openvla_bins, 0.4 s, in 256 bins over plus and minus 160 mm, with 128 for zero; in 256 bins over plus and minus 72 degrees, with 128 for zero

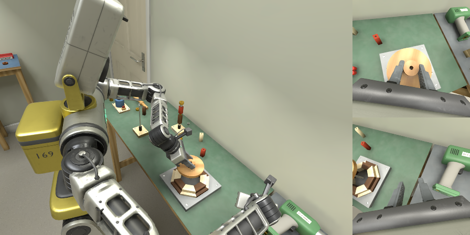R 257 297 719, 16 30 94, 94 25 -24, 36. L 61 187 862, 59 59 55, 15 59 -79, 35. Base. Camera 780, 7 -81 -59

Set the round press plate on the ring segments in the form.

128 128 128 128 128 128 83 132 133 123 128 128 128 53 128 128 128
